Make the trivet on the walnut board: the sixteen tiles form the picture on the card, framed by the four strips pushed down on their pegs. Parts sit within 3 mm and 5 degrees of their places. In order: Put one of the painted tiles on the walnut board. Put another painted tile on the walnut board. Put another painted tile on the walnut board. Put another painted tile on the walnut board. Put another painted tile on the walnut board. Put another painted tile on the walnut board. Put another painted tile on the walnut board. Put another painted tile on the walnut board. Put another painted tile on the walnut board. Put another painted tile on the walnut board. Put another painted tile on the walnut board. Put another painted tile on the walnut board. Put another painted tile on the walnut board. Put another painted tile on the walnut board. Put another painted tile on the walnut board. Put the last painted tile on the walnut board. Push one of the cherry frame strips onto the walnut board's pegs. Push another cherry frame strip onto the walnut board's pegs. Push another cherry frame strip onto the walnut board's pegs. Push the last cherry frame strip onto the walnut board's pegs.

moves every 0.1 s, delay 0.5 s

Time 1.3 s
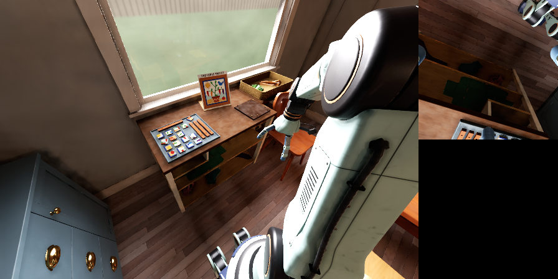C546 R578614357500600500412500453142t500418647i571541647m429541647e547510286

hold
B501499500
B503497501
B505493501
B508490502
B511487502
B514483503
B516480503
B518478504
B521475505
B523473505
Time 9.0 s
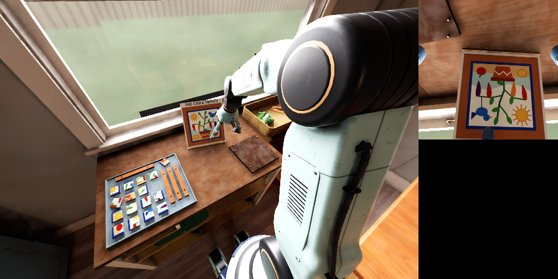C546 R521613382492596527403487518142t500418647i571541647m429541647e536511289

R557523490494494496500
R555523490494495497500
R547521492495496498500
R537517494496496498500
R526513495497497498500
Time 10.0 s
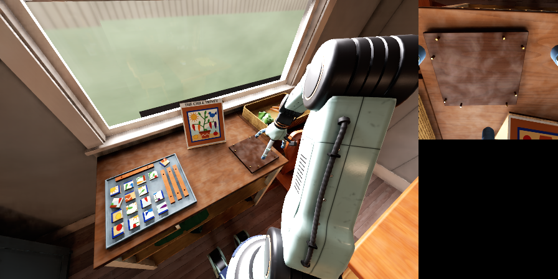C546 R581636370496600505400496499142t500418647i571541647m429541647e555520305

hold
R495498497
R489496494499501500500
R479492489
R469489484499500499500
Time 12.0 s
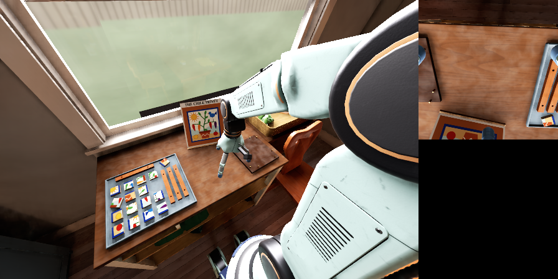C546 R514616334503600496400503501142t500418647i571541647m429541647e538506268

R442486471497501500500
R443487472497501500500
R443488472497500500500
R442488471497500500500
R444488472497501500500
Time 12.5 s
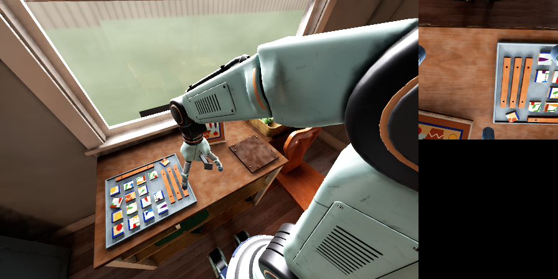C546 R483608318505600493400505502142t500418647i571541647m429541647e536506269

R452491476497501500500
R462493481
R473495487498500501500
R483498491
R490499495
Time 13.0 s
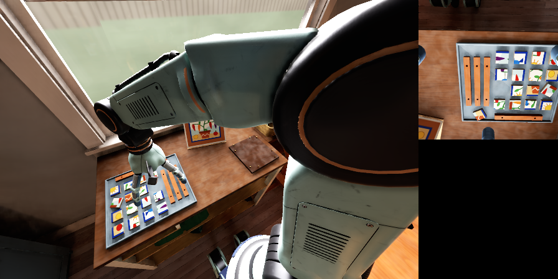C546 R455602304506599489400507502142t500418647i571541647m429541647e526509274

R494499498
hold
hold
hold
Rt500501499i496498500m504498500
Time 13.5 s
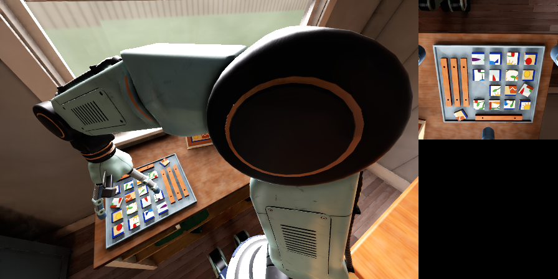C546 R439599296506599487400507503142t500418647i571541647m429541647e514513276

Rt500505501i482490505m518490505
Rt500506501i482490505m518490505
R500500499t500508502i482490504m518490504
Rt500507501i482490502m518490502
R500500500t500507501i482489501m518489501
Rt500506501i482489500m518489500
Rt500507500i483490498m517490498
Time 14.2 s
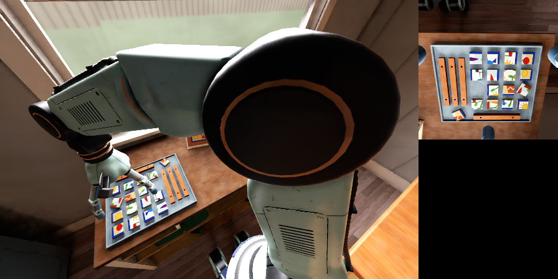C546 R438599296506599486400506503138t500420646i566538648m434538648e514513276

Rt500507499i486492497m514492497
Rt500508499i490494497m510494497
Rt500510499i492496497m508496497
Rt500510499i494497497m506497497
R499501500500501499500t500507499
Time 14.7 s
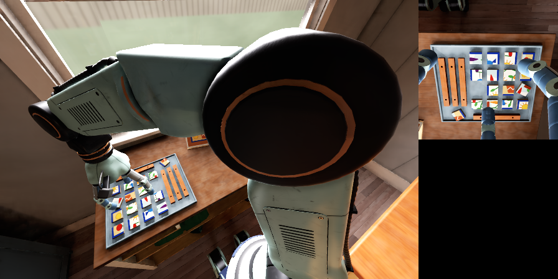C546 R438599296506599486400506503088t500431649i538522652m462522652e514513276

R497503499500502499500
R494508499501504500500
R489516498502509500500
R483524497502513499500
R476535496503518499500
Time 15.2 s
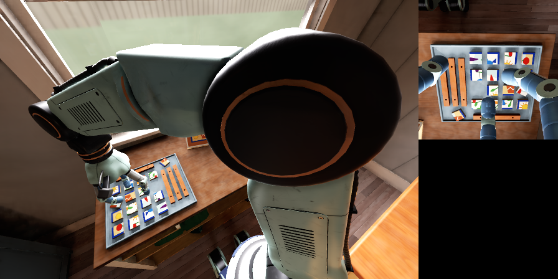C546 R438599296506599486400507503052t500446647i521512648m479512648e513513276

R470545495504522499500
R468550494505524500500
R469551494505524500500
R469552494504524500500
R468554494504524501500
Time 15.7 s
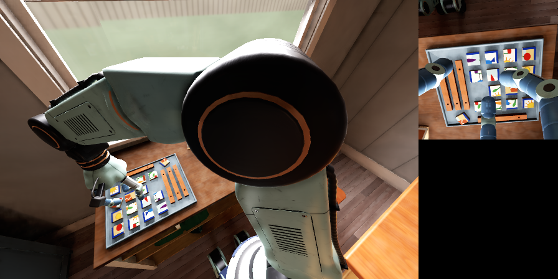C546 R432607295506599488402508519049t500448647i520512647m480512647e505517277

R468556494504524502500
R470555494504524502500
R474548495503520502500
R479539496503516502500
R485528497502512502500
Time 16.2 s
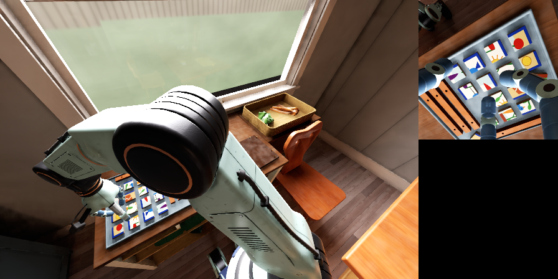C546 R415635292504600494421507561049t500448647i520512647m480512647e484532279

R490519498501508501500
R495511499501504501500
R497506500
R499503500
hold
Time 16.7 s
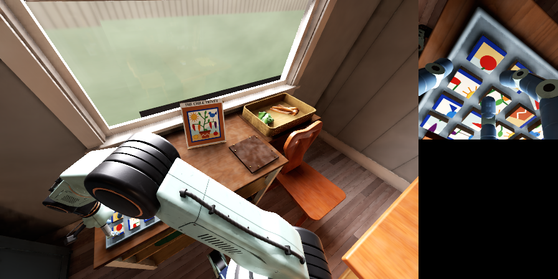C546 R401661289501600499449501586049t500448647i520512647m480512647e470549278

hold
R500506500500501500500
R500511500
R500512500
R500510500
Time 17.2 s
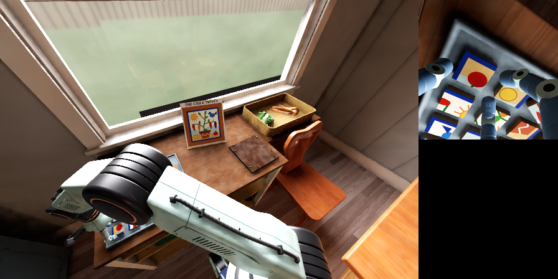C546 R399665289500600500453500588049t500448647i520512647m480512647e468551278

R500508500
R500506500
R500504500
hold
hold
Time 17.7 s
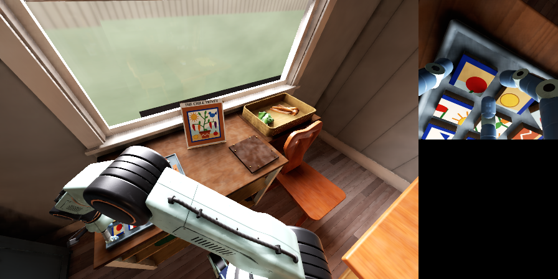C546 R399669289500600500454500589049t500448647i520512647m480512647e467553278

R500501500
R500500500
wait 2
Rt500507500
hold
Rt500507500i501500500
R500500500t500507499
Rt500507499m499499500
Ri501499500
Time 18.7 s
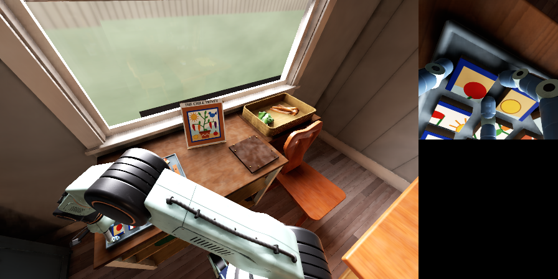C546 R399671289500600500454500589049t500448647i520511647m480511647e466555279

Ri500498500m499497500
Ri500496500
Ri499496499m499496499
R500500500
hold
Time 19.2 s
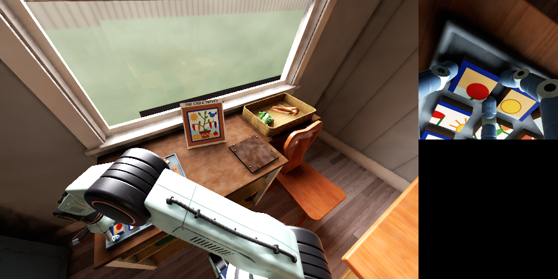C546 R399671289500600500454500589045t500455647i520512647m481512647e466555279

hold
R500494500
R500488500
R500484500
R500485500
R500490500
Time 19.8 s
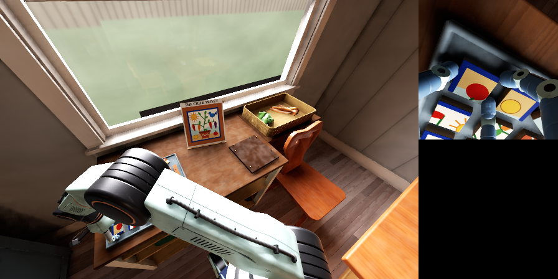C546 R399671289500600500454500589045t500455647i520512647m480512646e467555279

hold
hold
R505499502500499500500
R512498506500497500500
R522498511500494500500
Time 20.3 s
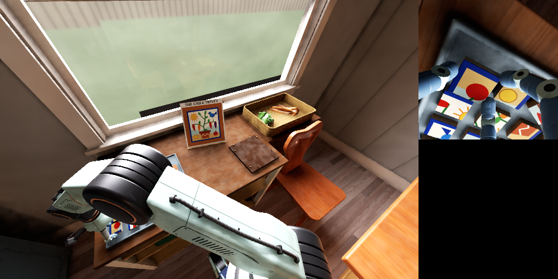C546 R399665289500600500454500589045t500455647i519512646m480512646e468551278

R532497516499492500500
R545497523499489499500
R555497527500487499500
R559497529500486500500
R559497529500486500500
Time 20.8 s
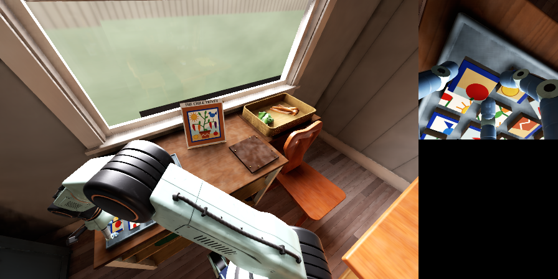C546 R403664291500600500451500587045t500455647i519512646m480512646e472547280

R559497529500486499500
R560498530500485499500
R560498530500485499500
R558498529500486499500
R558499529500486499500
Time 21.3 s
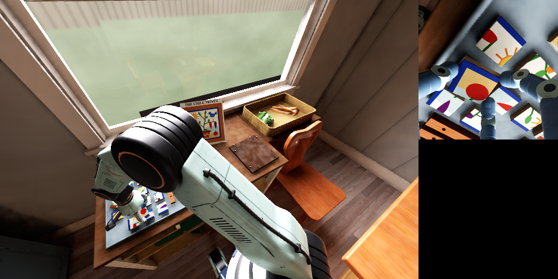C546 R430663304499600499432500574045t500455647i519512646m480512646e487533288

R559499530500486499500
R558499529500486499500
R560499530501485499500
R559499530501486499500
R559499530500486499500
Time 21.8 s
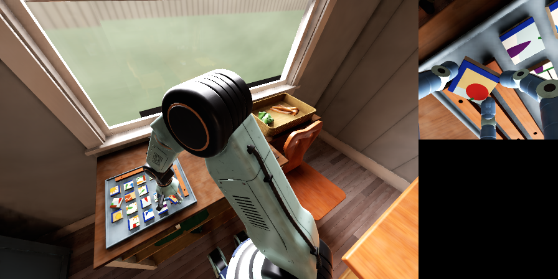C546 R459661318500600499416500555045t500455647i519512646m480512646e501526294

R559500530500486499500
R558500530500486499500
R560500530500485499500
R559501530501485499500
R560501531501486499500
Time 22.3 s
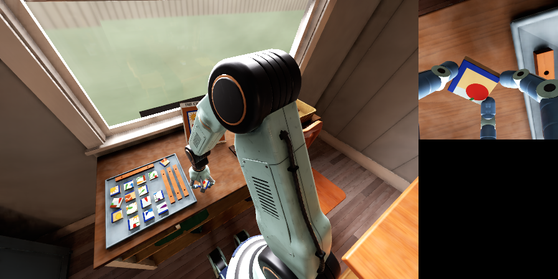C546 R492661334500600499405500530045t500455647i519512646m480512646e517522300

R558501530500486499500
R560501530500485499500
R559501530500486499500
R560502531501486499500
R559502531501486499500
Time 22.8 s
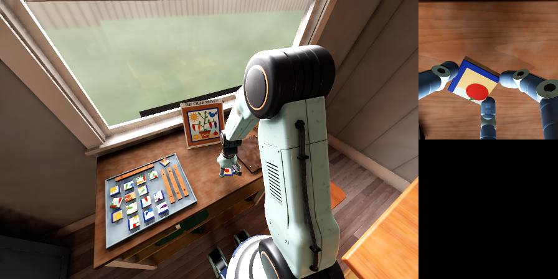C546 R528661351500600499400500500045t500455647i519512646m480512646e534523309

R560502530500485499500
R559502530500486499500
R548503525500489499500
R539502520501490499500
R527502514501493499500
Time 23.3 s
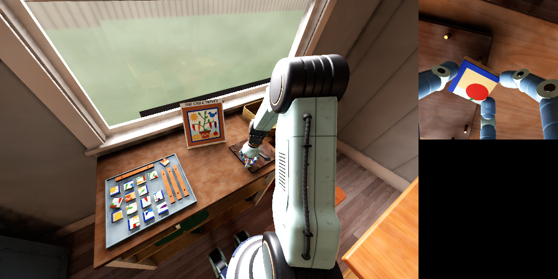C546 R558661365500600499403499475045t500455647i519512646m480512646e546528316

R518501509500496499500
R511501506500498500500
R505501503501498500500
R502500501
hold
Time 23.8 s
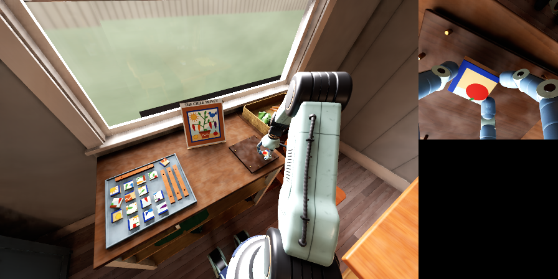C546 R586663379500600498412499453045t500455647i519512646m480512646e561538324

hold
hold
R499502501
R498504502500501499500
R499506501
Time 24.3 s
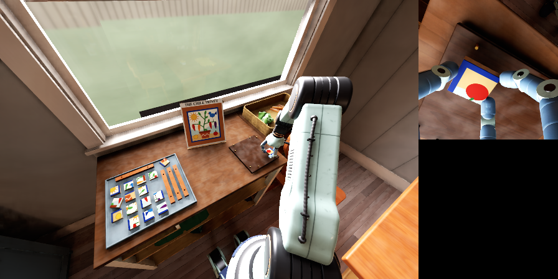C546 R592663382501600499414500449045t500455647i519512646m480512646e564540326

R500507500500500500500
R500509500
R500510500
R500508500
R500505500
hold
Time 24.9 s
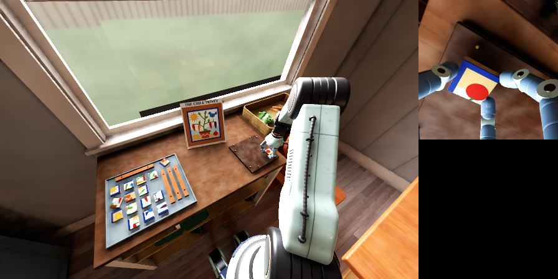C546 R592665382501600499414501449045t500455647i519512646m480512646e564542327

hold
R500501500t500493500i500499500m501500500
Ri501499500
Rt500493500i501498500
Rt500494500i501498501m500500501
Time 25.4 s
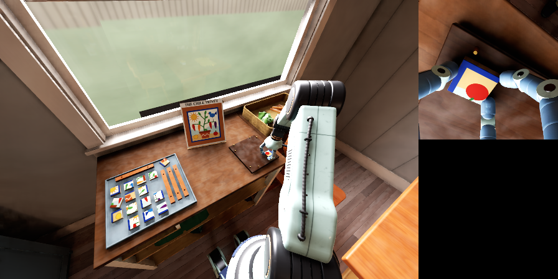C546 R592669382501600499414500449045t500455647i519512646m480512646e564544328

Rt500498500
Ri500499501
hold
hold
hold
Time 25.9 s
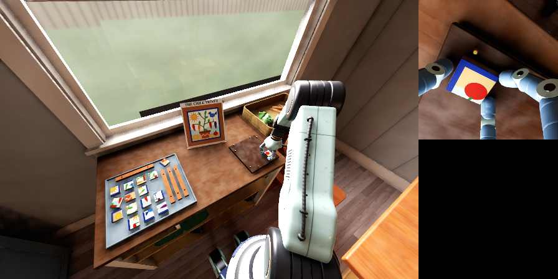C546 R592669382501600499414500449049t500448647i520511646m480511646e564544328

R500489500t500501500
R499478499
R494482497500501500500t500501500
R488493494500503500500t500501500
R479498491500507500500
R469498485500510500500
R456497479500513500500
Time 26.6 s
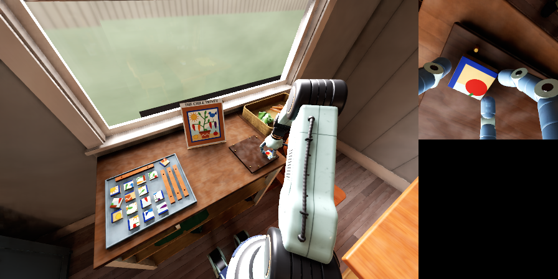C546 R591666382501600499414500449050t500446647i520510647m480511647e564543327

R446498474500517500500
R444498473500518500500
R443498473500518501500
R442499472500518501500
R442499472499518501500
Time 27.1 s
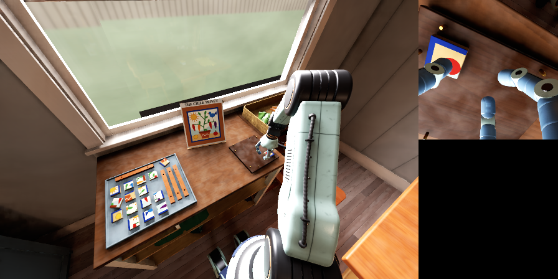C546 R580662377501600499408501460049t500447647i520510647m480511647e558536323

R443499473499518501500
R442500472500518500500
R444501472500517500500
R442501473500518501500
R442501473500518501500
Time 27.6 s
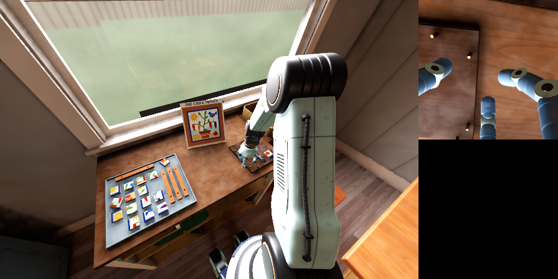C546 R545661361501600500400501497049t500447647i520510647m480511647e540525313

R443501473500518501500
R442501472499518501500
R443502473499518501500
R441502472500518501500
R441503473500518502500
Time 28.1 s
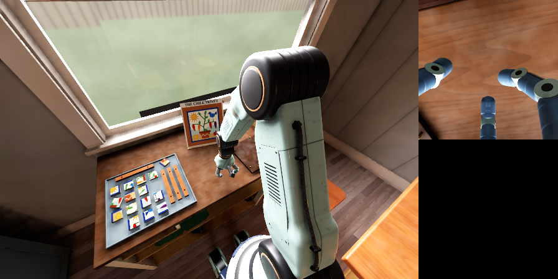C546 R513661346502600500405502530049t500447647i520510647m480511647e525522305

R441503473500518502500
R441503472500518501500
R442504472499518501500
R444504474499518501500
R452504478500515501500
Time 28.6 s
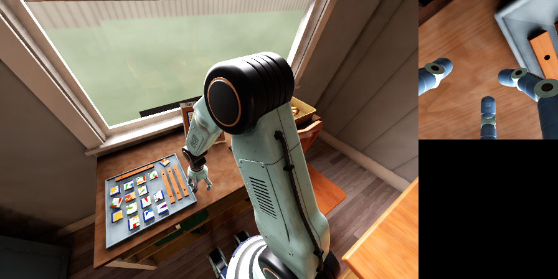C546 R485662332502600500418501558049t500447647i520510647m480511647e514523300

R461504482500512501500
R473503488500508501500
R482502492500506501500
R490502496
R495501498499501500500
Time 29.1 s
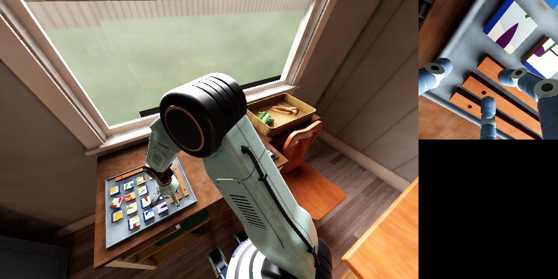C546 R451664316501600500445501583049t500447647i520510647m480511647e495530293

hold
hold
hold
R500506500500501501500
R501512499
